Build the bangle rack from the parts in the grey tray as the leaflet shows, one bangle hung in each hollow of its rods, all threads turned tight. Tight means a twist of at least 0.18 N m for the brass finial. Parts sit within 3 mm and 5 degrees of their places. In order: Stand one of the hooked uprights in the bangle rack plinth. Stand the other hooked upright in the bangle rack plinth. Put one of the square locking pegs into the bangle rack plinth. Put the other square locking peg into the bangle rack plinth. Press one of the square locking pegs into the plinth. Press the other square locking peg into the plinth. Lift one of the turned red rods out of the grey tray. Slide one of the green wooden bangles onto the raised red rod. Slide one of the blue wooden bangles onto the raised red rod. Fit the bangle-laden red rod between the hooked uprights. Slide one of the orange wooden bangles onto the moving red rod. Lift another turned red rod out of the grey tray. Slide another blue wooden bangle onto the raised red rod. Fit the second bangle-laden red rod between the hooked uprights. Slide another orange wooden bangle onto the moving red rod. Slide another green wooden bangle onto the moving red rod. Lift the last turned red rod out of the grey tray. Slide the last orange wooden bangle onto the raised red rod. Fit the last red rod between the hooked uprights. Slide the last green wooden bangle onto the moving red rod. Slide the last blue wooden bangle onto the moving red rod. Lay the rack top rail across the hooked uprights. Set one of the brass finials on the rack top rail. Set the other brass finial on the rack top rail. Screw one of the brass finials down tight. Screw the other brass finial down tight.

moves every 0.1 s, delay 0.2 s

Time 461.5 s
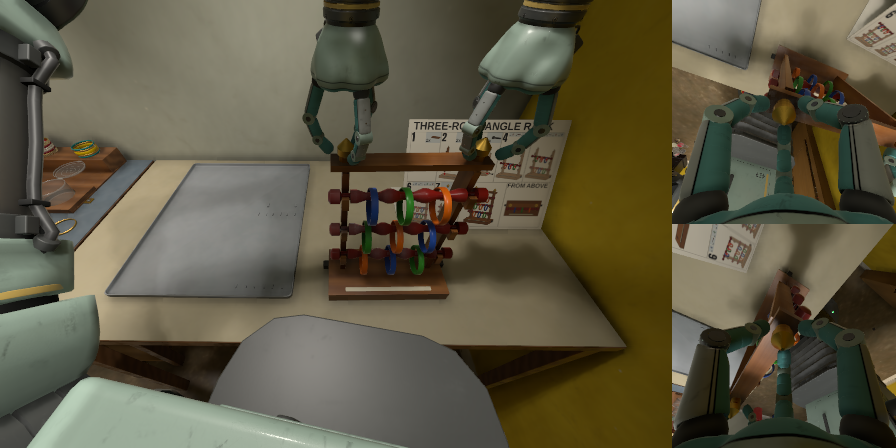C549 R557549335500600500501500400037t500473647i523514646m477513647e601497280 L504549334500600500563500577038t500527646i523486647m477487646e437496315 E510548

Rt500505500i496498499m505497499 Lt500499500i496503500m504502500
Rt500501500i498499499m502499499 Lt500501500i496503500m504502500
Rt500504498i492496497m507496497 Lt500499500i499500500m501500500
Rt500509495i486492493m513492493 Lt500493497i493504496m507504496
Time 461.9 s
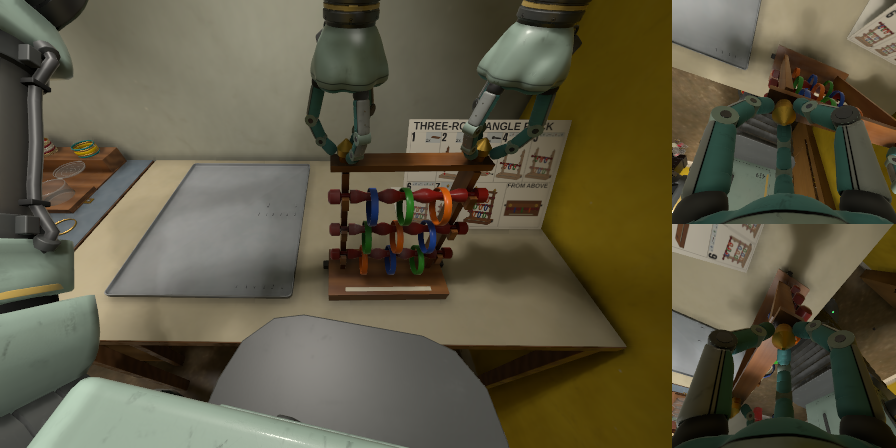C549 R557549335500600500501500400025t500479647i518510647m482511647e601497280 L504549334500600500563500577027t500521647i518490647m481489647e436496315 E510548

R499499499500502500500t500510495i484491492m515491492 L500499499500501500500t500487494i485508492m514508492
R499498499500511500500 L500498499500511500500t500484492i481511489m519511489
R499498499500522500500 L499498498500523500500
R499498498500530500500m513492493 L499498498500531499500
R499498498500532500500t500510496i483494492m513490493 L499498498500532499500m519508490
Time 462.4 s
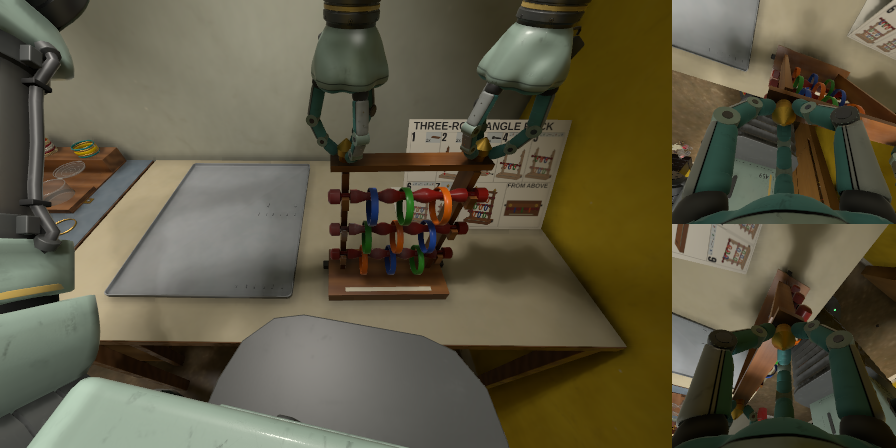C549 R557549335500600500494500400023t500480646i517508646m483510646e601497280 L504549334499600500569500573022t500519645i516490646m483491645e436496315 E510548

R499498499500523500500t500511495i480494490m514487491 L500498498500522500500i485514490
R499498499t500513494i478495489m515484490 L500498498500511500500i487516490m521505490
Ri477496489m515482489 Li487518489m521503490
Ri477497489m514481489
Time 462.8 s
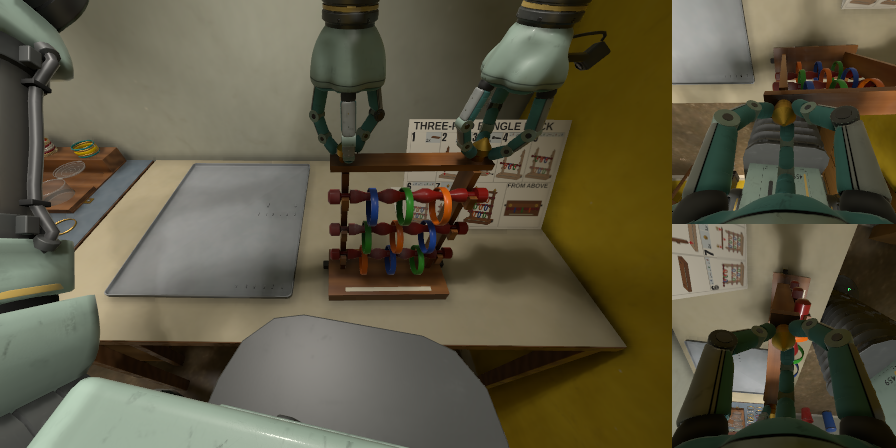C549 R557550335500600500462500408022t500481645i517504646m486514646e601497280 L504549334500600500588500547022t500519645i514486646m482495645e436496315 E510548

Ri477498489m514480489 Li487520489m521502490
R498498499501502500500 L499498498500503500500
R498498499501512500500i476499489m514479489 L499498499500512500500i488521489m521501491
R498498499500523500500 L499498499500523500500
R498498499500531500500i475501489m513478489 L499498499500531500500i488522489m521500491
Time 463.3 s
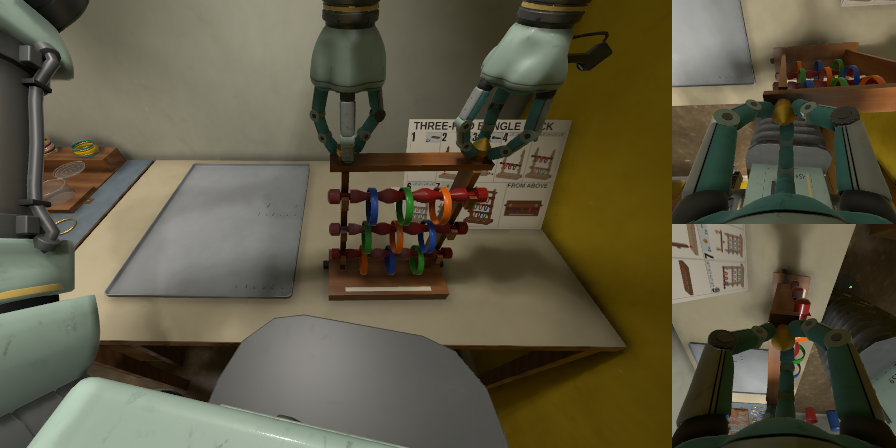C549 R557550335500600500460500409022t500481645i517504646m485513646e601497280 L504549334500600500590500544022t500519645i514487646m483494645e436496315 E510548

R498498499500532500500t500514493i476501489m512477488 L499498498500532500500i488523488m520498491
R498498499500522500500i479502490m511476488 L499498498500523500500i488525488m517497492
R499498499500511500500i484497491m509477489 Li488526488m512500494
R500498499500504500500i492490494m507477490 L500499499500504500500t500484493m508504496
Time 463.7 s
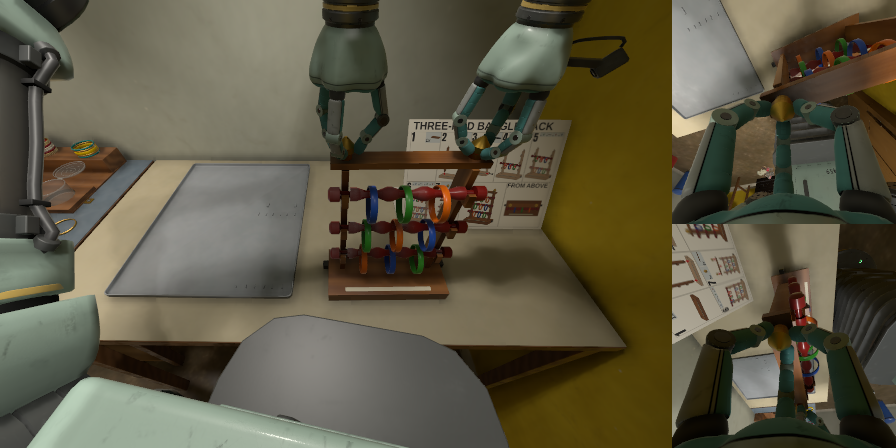C549 R557549335500600500431500428020t500477646i509511645m487512645e601497280 L504549334500600500599500512021t500520646i516486646m490491643e436496315 E510548

Ri499487497 Lm504506498
hold
Rt500520491i500487497m508481491
Rt500515494i497494498m509489494 Lt500486494i489516491m503505498
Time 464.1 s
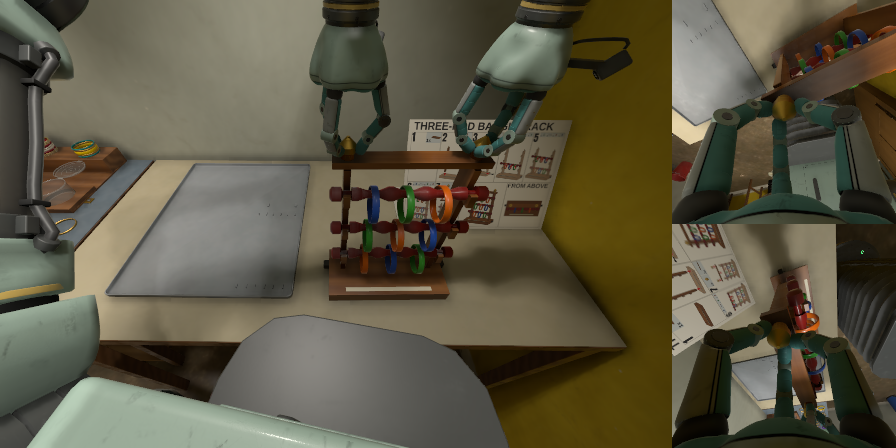C549 R557549335500600500427500432020t500475647i504512643m486508645e601497280 L504549334500600500600500506021t500522646i515487646m492489643e436496315 E510548

Rt500505498i500497499m502495498 Lt500495498i497506498m501501499
Rt500499500i500501500m499500500 Lt500501500i501500500m499499500
Rt500498500i502500500m498500500 Lt500502500i502500500m498499500
Rt500497500i503501500m497501500 Lt500503500i503499500m497499500
Rt500496500i504501500m497501500 Lt500504500i504499500m496498500
Ri514504502m492503500 Lt500504500i507500500m491498502
Rt500500499i515501503m491503501 Li507501500m490499503
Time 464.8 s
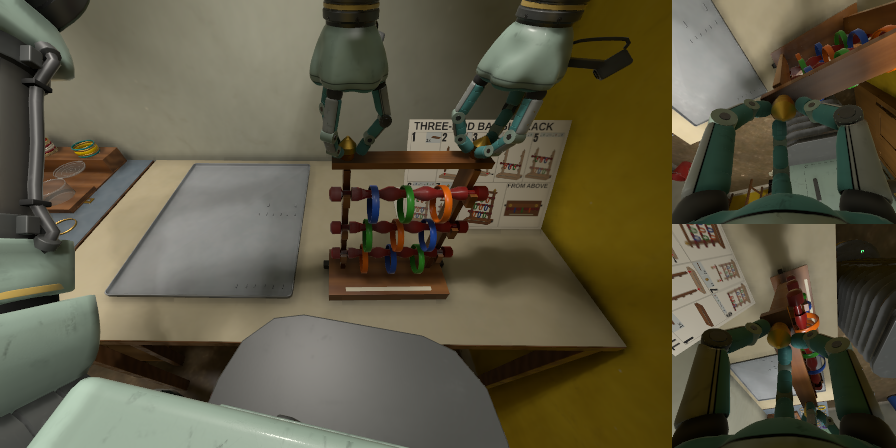C549 R557549335500600500427500432025t500473647i506514643m484511646e601497280 L504549334500600500600500506026t500524647i517485646m490488643e437496316 E510548

Ri511502503m493503501 Lm491499503
Rt500502500i507498502m498501501 Li502501500m493500502
R499499498500496500500 L499498498500502500500m496500501
R499499498500478500500 L499498499500509500500
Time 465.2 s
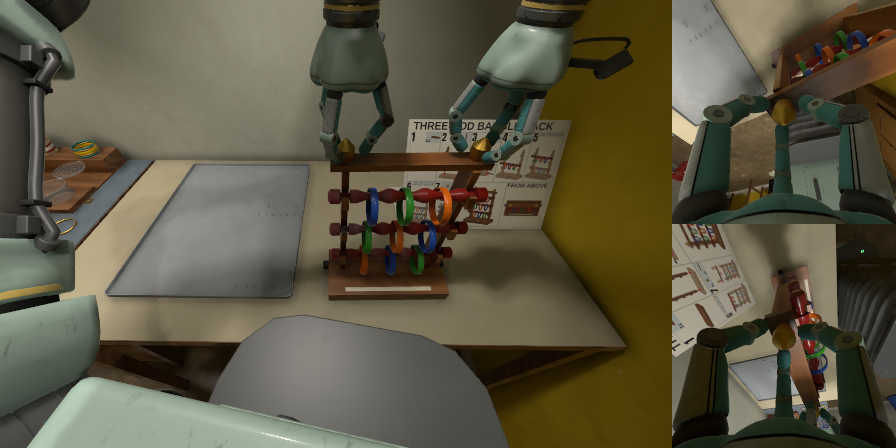C549 R557549335500600500427500432039t500471646i520516646m475514646e601497280 L504549334500600500600500505038t500528647i524485646m480486646e436496315 E510548

R499499499500456500500 L499499499500517500500
R499499499500441500500 L499499499500523500500
R499499499500436500500i501500500 L499499499500526500500
R499498499500435500500 L499499499500526499500
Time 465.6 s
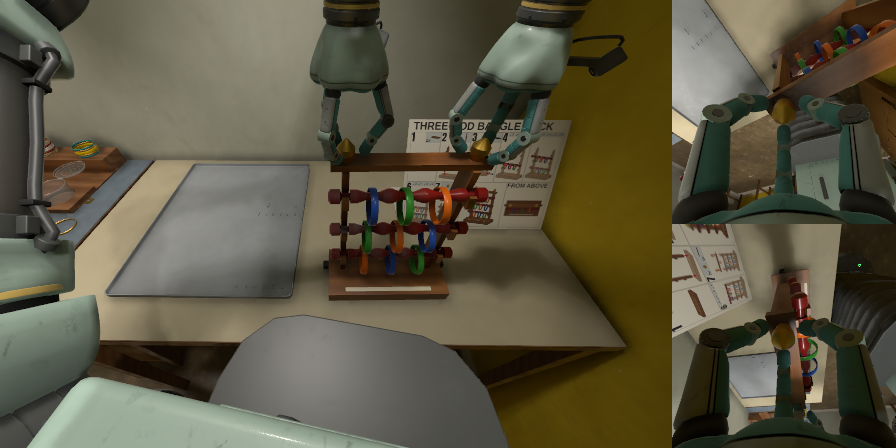C549 R557549335500600500445500417040t500472647i523514647m475514647e601497280 L504549334500600500600500496040t500528647i525486646m476486647e436496315 E510548

R499498499501435500500 L500499499500526499500
R499498499501435500500 L500499498500526500500
R499499498500439500500 L499499498500526500500
R500498498500457500500 L499499498500525500500
